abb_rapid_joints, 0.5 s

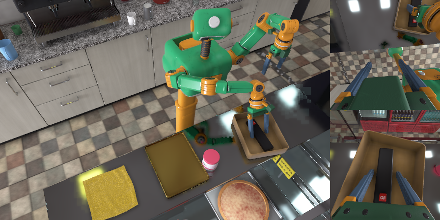R joints 117 -16 -106 58 -87 78 80, 467 68 1175, 52 -6 -85, -11 -99 1, 66. L joints -5 147 35 79 -33 114 -157, 273 235 1346, 0 0 -100, 0 -100 0, 80. Torso joints 930. Camera 854 -570 2183, -56 24 -80, 43 90 -3
T_ROB_R: MoveAbsJ [116.8,-15.9,-106.2,58.4,-87.1,78.4,79.7], vmax, fine, tool0;
T_ROB_R: g_MoveTo 66.4;
T_ROB_L: MoveAbsJ [-4.5,146.6,34.9,78.6,-32.8,114.1,-156.7], vmax, fine, tool0;
T_ROB_L: g_MoveTo 80.0;
Set_torso [930.4];

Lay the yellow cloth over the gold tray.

T_ROB_R: MoveAbsJ [130.5,-7.8,-100.1,67.0,-78.9,86.6,79.5], vmax, fine, tool0;
T_ROB_R: g_MoveTo 63.4;
T_ROB_L: MoveAbsJ [-4.7,147.0,35.1,78.0,-32.6,114.4,-156.8], vmax, fine, tool0;
Set_torso [929.1];
